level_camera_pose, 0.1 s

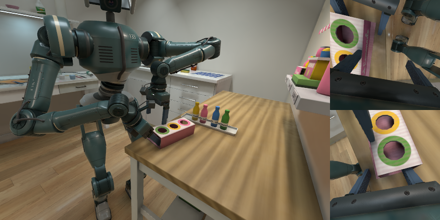R -28 334 525, 52 77 36, 59 -1 -81, 74. L -23 278 614, -3 100 3, -63 -4 77, 110. Base. Camera 351, 3 37 93, 100 -7 0
R493583381552577536559499419074 L494569404497600503437496577110 B500500500

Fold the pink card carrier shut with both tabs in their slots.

R493587381549578538559503419074 L494570403496600503437495577110
